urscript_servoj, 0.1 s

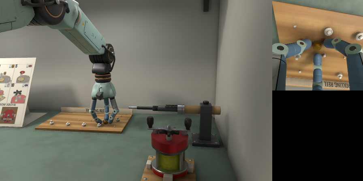R joints -11 60 48 -2 62 -75, 644 132 28, 1 0 -100, 5 100 0, 29, tips 0 -22 146, 19 11 147, -20 11 147. Torso joints 248. Base. Camera -31 -373 309, 86 47 -20, 47 -88 -3
servoj([-0.1935, 1.0553, 0.8420, -0.0323, 1.0800, -1.3105])
rq_move(204)
set_thumb([0.000, -0.022, 0.146])
set_index([0.019, 0.011, 0.147])
set_middle([-0.020, 0.011, 0.147])
set_torso([0.248])
set_base([0.000, 0.000, 0.0000])

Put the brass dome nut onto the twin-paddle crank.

servoj([-0.1934, 1.0600, 0.8411, -0.0324, 1.0759, -1.3106])
set_middle([-0.020, 0.011, 0.146])
